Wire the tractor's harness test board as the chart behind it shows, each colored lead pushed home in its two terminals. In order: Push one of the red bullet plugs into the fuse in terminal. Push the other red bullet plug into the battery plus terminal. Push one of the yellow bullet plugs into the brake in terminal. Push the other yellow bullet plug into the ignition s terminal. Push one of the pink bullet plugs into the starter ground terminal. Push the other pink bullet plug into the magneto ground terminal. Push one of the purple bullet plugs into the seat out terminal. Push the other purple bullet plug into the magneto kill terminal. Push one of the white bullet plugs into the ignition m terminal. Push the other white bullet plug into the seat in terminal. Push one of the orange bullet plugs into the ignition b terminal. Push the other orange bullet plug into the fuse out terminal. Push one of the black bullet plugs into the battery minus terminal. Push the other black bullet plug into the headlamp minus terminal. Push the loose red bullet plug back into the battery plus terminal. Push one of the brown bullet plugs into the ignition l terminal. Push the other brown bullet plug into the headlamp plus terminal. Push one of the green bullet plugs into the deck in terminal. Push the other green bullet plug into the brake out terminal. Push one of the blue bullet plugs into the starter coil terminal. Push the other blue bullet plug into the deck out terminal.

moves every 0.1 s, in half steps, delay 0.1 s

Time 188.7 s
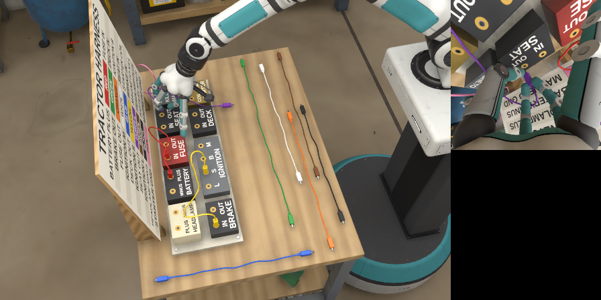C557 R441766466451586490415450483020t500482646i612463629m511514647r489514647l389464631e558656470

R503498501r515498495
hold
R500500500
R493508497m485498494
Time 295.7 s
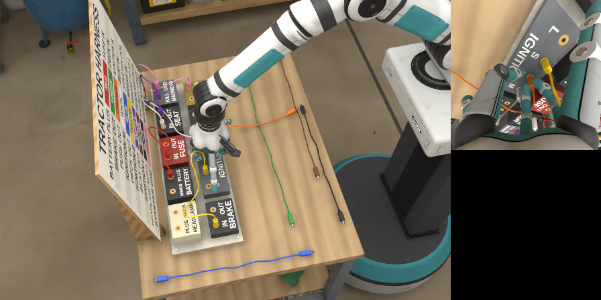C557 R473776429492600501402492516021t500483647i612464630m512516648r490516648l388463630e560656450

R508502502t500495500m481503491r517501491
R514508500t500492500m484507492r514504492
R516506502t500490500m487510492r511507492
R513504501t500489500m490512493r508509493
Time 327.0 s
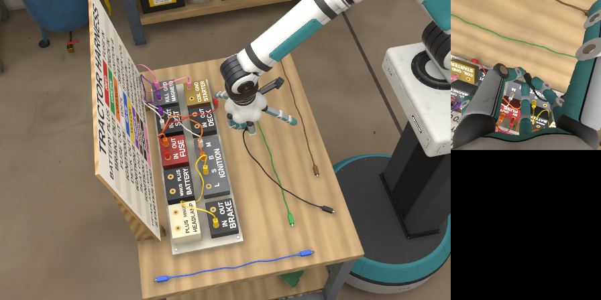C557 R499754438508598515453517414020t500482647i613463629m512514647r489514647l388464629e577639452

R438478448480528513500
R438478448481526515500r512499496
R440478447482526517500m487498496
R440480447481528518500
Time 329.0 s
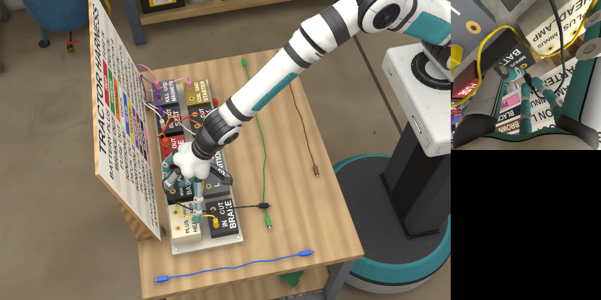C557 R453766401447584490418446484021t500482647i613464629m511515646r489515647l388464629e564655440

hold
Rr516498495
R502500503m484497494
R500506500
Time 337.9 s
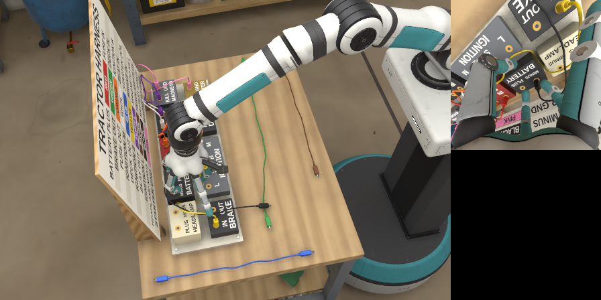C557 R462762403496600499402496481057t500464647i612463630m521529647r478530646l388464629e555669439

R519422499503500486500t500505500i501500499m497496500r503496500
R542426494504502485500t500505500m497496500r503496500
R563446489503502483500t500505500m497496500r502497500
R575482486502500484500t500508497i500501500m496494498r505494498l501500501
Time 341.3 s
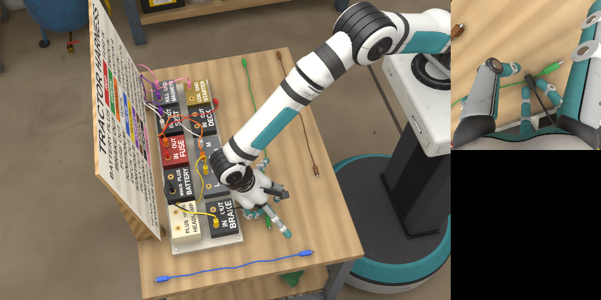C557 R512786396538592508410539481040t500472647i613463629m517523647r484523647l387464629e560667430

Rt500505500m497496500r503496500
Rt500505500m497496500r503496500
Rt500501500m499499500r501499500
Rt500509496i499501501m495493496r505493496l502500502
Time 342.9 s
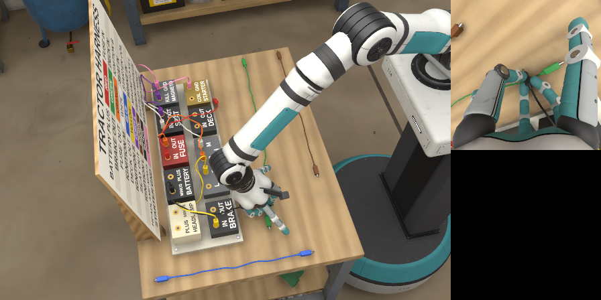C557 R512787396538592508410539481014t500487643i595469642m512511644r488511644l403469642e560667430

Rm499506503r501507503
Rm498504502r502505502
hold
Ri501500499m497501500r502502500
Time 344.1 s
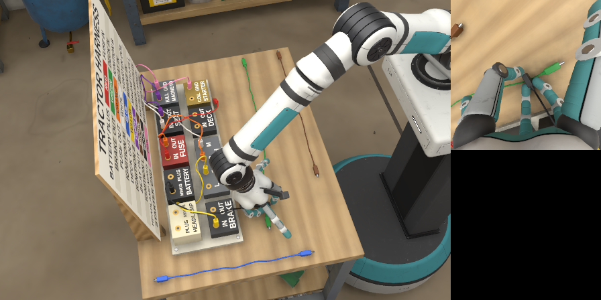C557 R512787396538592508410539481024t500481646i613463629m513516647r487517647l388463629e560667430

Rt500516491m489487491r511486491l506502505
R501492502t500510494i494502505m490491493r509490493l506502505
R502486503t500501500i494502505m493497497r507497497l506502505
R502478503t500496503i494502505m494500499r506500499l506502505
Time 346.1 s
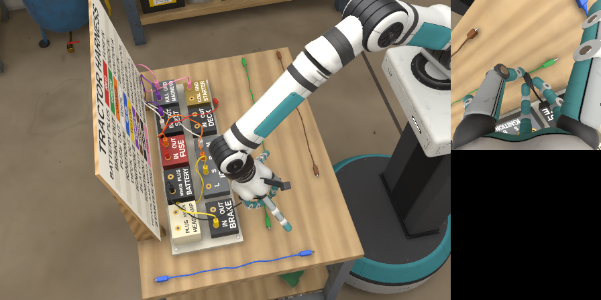C557 R509771395528596506406529481022t500483647i613463629m512516648r488516647l389464631e567656433

R441442491496500527500m493497497r506498498
R430444489495500528500r506498498
R429446488494500526500m493498497r507498498
R428448490494500526500m493498497
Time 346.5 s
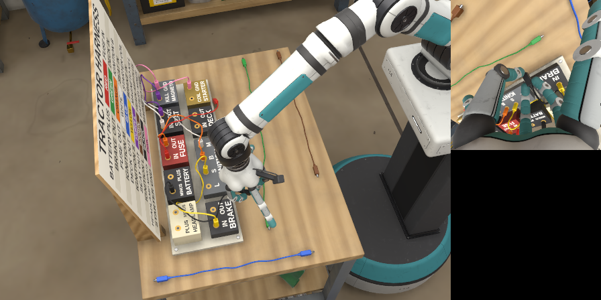C557 R496760393511599503403512480021t500483647i613463629m512515647r488515647l389464631e569652435

R427450489495502528500
R426452490495502528500m492498497r508498497
R424456488495500528500
R423460489495500528500
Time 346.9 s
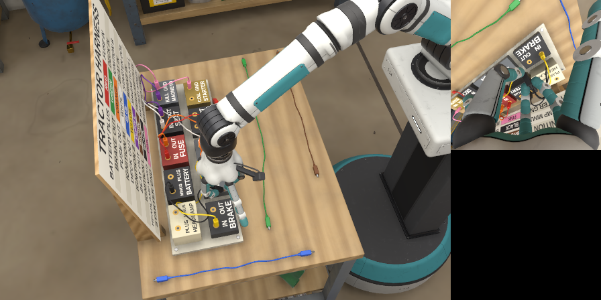C557 R476749389489599498403489481020t500483647i613463629m512514647r488514647l389464631e569652436

R424472488495500528500
R424496488495500528500m491499497r509498497
R436524490495500528500
R459560494494500526500
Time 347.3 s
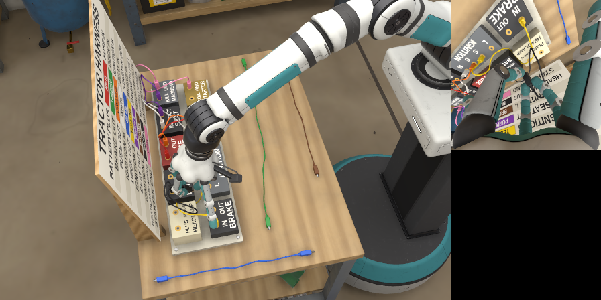C557 R461747386471596495406471481020t500483647i613463629m512514647r488514647l389464631e565657434

R482578498495500528500
R494574502495500528500m490499497r510498496
R501556502494500526500
R505536504496500522500
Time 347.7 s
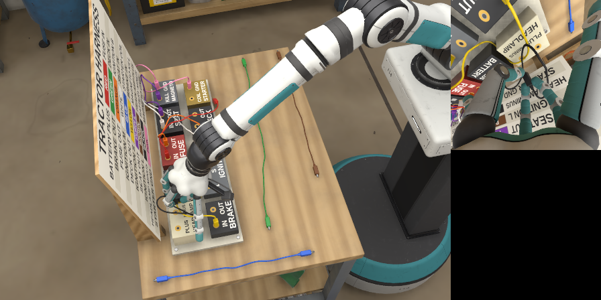C557 R455762385453588491414452483020t500483647i613463629m512514647r488514647l389464631e565658433

R507518503496500515500
R504508502497500507500r510499496
R503502501499500503500m489499496
R501500502r511499496
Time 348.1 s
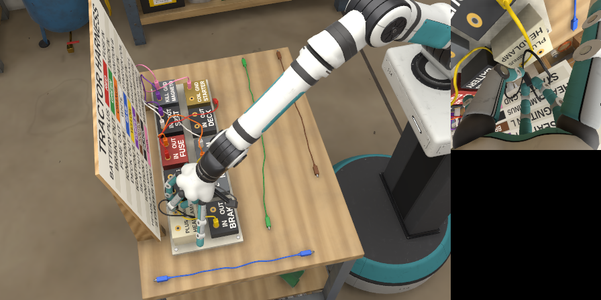C557 R456766385445583489418444484020t500483647i613463629m512514647r489514647l389464631e565658433

hold
R502498503m489499497
Rm488499497
R501500502
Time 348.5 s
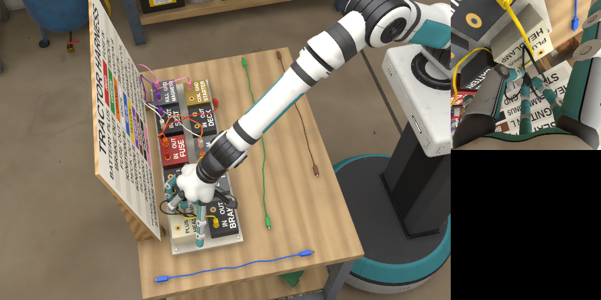C557 R456766385445583490419444484020t500483647i613463629m512514647r488514646l389464631e565658433

R492508498m488499496r512499496
R483516497
R490516500
R498510501m488499496
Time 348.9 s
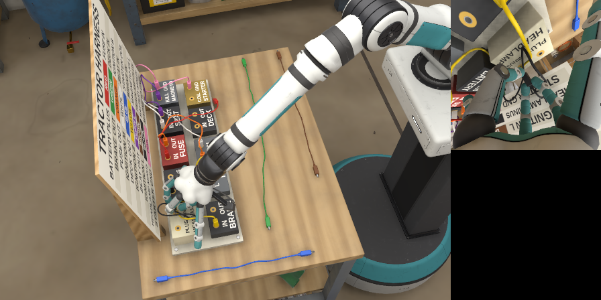C557 R453769385445583490419444484020t500483647i613463629m511514647r488514646l389464631e563661432

R502504503r513499497
R502504503m487500496r513499497
R505502504r514498496
R508500504501500497500m487499495
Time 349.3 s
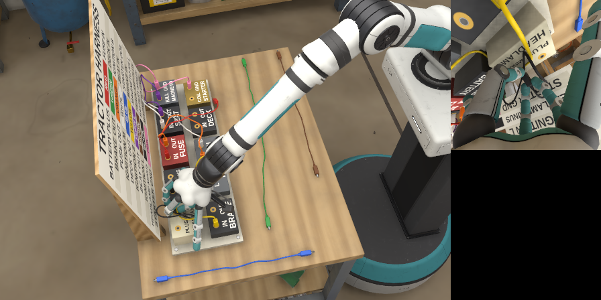C557 R453770385445583489419444484021t500483647i613463629m511515647r488515648l389464631e563661432

R506496506504500485500
R506494506505500472500r514497494
R507496503505500468500
R506496501506500467500m487496495
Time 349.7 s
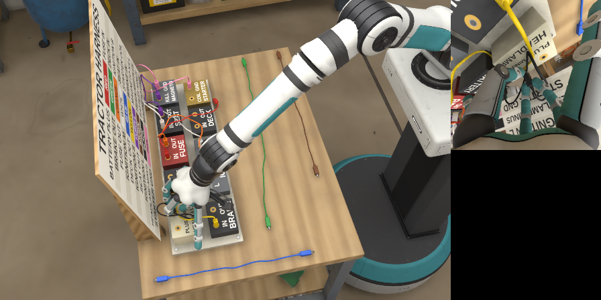C557 R454769385457590492412456483022t500483647i613463629m511516647r489515648l389464631e561665432

R506494501506500467500r514497494
R504494502506500467500m486495494r514497494
R505496504506500467500
R505496504506500469500m486494493r514496493
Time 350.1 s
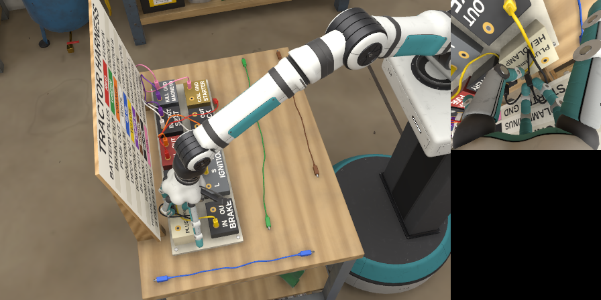C557 R456768385483598497403483481021t500483647i613463629m511517648r489515647l389464631e554678431

R505498504504500481500
Rm485493493
R505500504499500498500r514497494
Rm485493493r515497494
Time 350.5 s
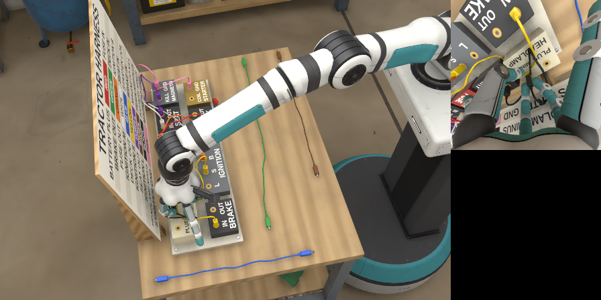C557 R456768385491600499402491481021t500483647i613463629m511516647r489514646l389464631e552685430

hold
Rm485493492
hold
Rm484492492
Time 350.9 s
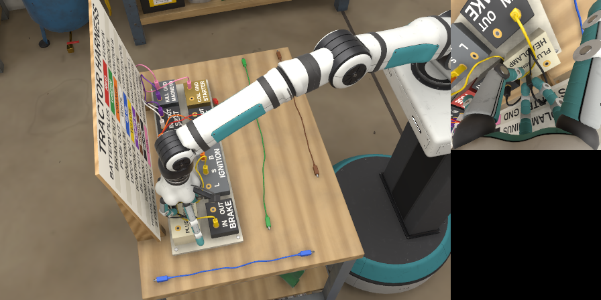C557 R456768385491600498402491481020t500483647i613463629m511515647r489514646l389464631e552685430

R503502505
hold
R504504502r516498495
R504504502
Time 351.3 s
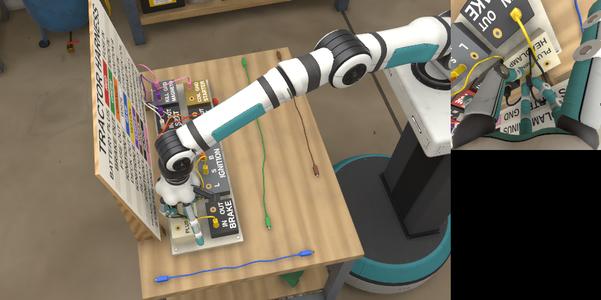C557 R456768385491600498402491481020t500483647i613463629m511515647r489514646l389464631e552685430

Rm483493492
R503504505
R503506505
hold
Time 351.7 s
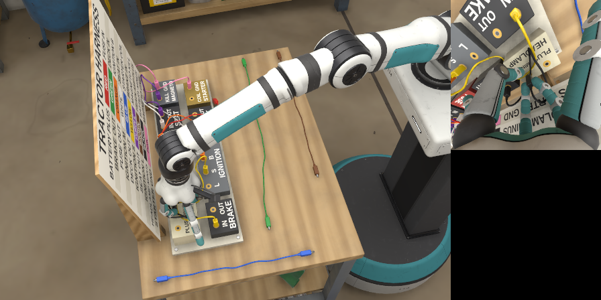C557 R456768385491600498402491481020t500483647i613463629m511515647r489514647l389464631e552685430

Rm483493491
R505506504
R505508504
Rm482493491r516499494
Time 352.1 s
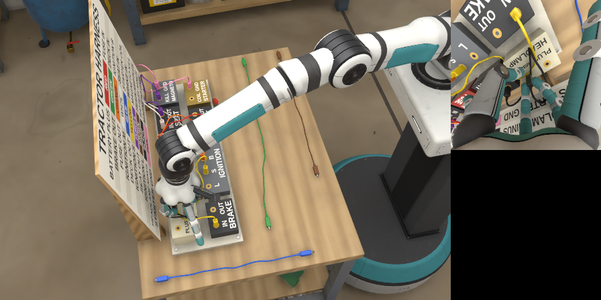C557 R456768385491600498402491481019t500483647i613463629m511514647r489514647l389464631e552685430

hold
hold
R502508503r517499494
hold
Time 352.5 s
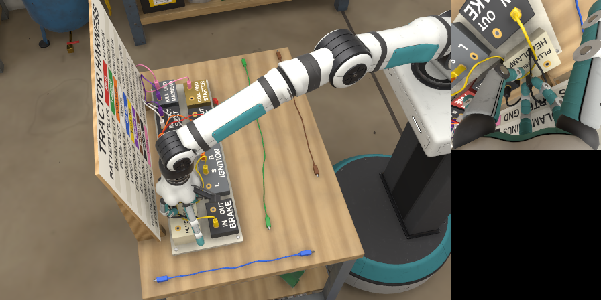C557 R456769385491600498402491481019t500483647i613463629m511514647r489514646l389464631e552685430

R505508504
Rr517500494
hold
Rm481493491
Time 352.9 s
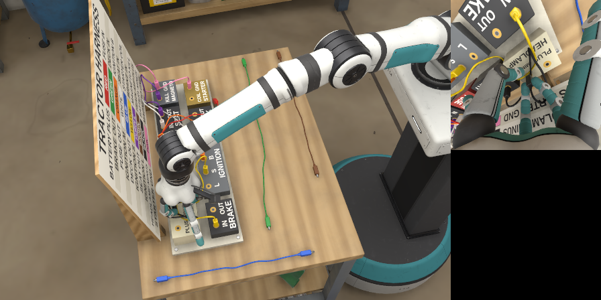C557 R456769385491600498402491481019t500483647i613463629m511514647r489514646l389464631e552685430

hold
R503508505
R503510505r518500495
R503512505
R505514504
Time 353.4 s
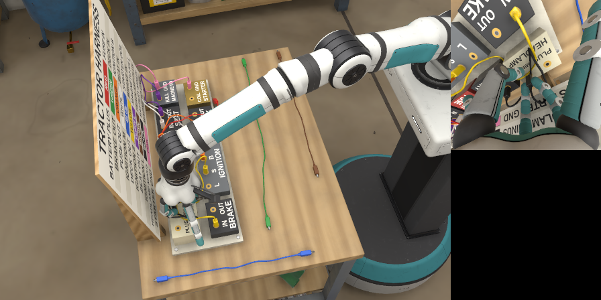C557 R456769385491600498402490481019t500483647i613463629m511514646r489514647l389464631e552685430

R505516504m481494491
R505516504
R505516504
R505516504m481495492r519500494
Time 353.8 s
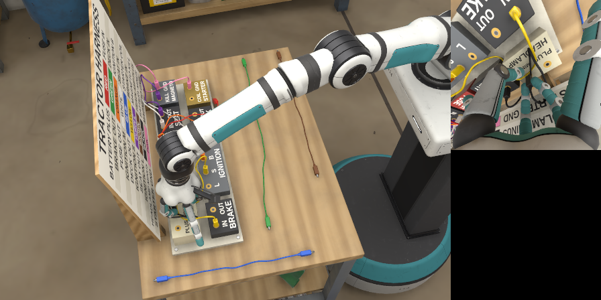C557 R456769385490599498402490481019t500483647i613463629m511513646r489514647l389464631e552686430

R506516506
R508516504
hold
Rm481496492
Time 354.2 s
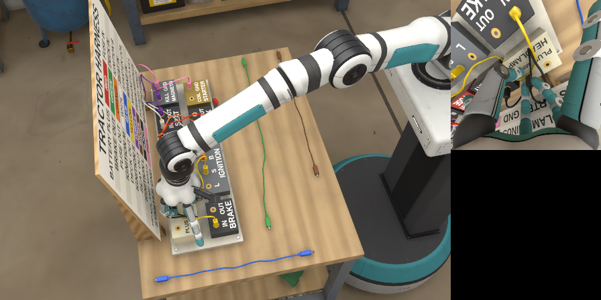C557 R456769385490599498402490481019t500483647i613463629m511513646r489514647l389464631e552685430

R506516506
Rr520500494
Rm480496492
hold
Rm480497492r520500493
hold
R506518506
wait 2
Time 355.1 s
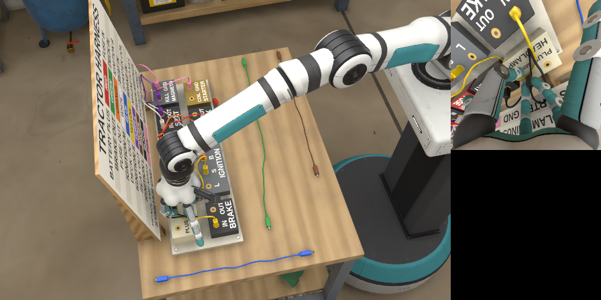C557 R456770385490599498402490481019t500483647i613463629m511513646r489514646l389464631e552685430

R505516504
Rm480498493r521500494
hold
hold
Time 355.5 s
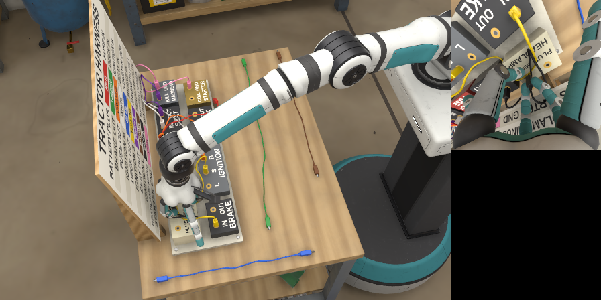C557 R456770385490599498402490481019t500483647i613463629m511513646r489515647l389464631e552686430

R506518506r521499493
R508518504
R509518506
hold
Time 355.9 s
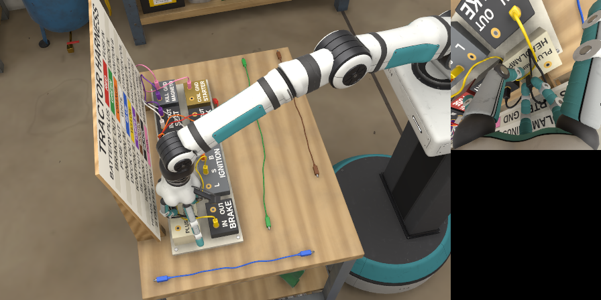C557 R456770385490599498402490481020t500483647i613463629m511514647r489515647l389464631e552685430

R508518504m479498492
R508518504r521499492
hold
R505518504
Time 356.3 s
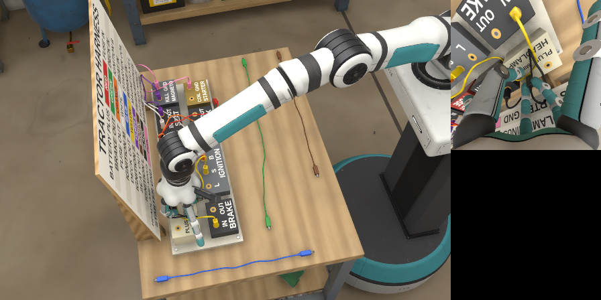C557 R456770385490599498402490481020t500483647i613463629m511514647r489515647l389464631e552685430

hold
Rm479499492
Rr522499493
hold
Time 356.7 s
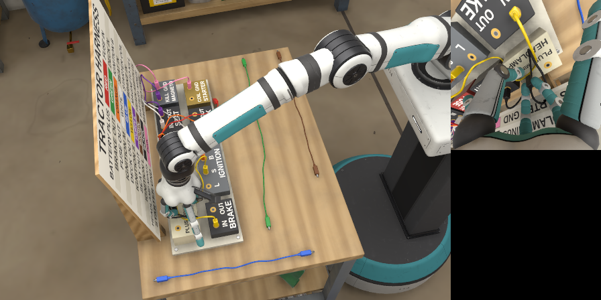C557 R456770385490599498402490481019t500483647i613463629m511514646r489515646l389464631e552685430

hold
Rr522499492
Rm478499492
R506514506
R508504504
R508498504
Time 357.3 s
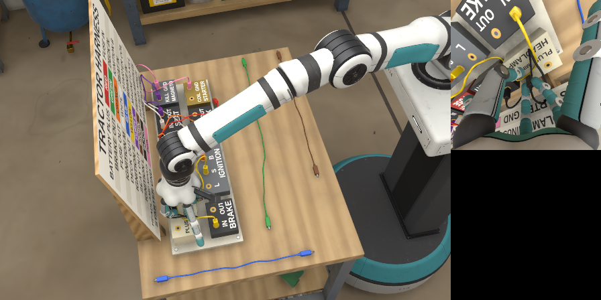C557 R456770385490600498402490481020t500483647i613463629m511515647r489515647l389464631e552685430

R505496504r522498492
R503494505
Rr523497491
Rr523496490
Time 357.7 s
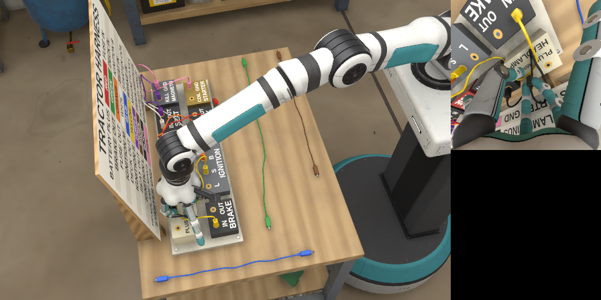C557 R456769386491600498402491481022t500483647i613463629m511516648r489517648l389464631e552684430

Rm478496490r523495490
Rr522495489
Rr522494489
Rm477495489
Rr522494489
R504498502r522494489
R506496501m477495488r522493488
hold
